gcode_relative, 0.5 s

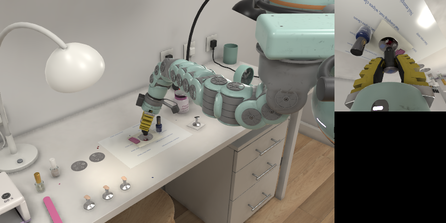R 620 -357 65, 35 1 -94, -3 100 0, 25. Camera 465 683 718, 6 -86 -50, -100 -6 -2

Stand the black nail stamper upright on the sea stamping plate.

G91 G1 X0.4 Y-1.1 Z-10.0 A-0.6 B0.3 C-0.1 S1.9
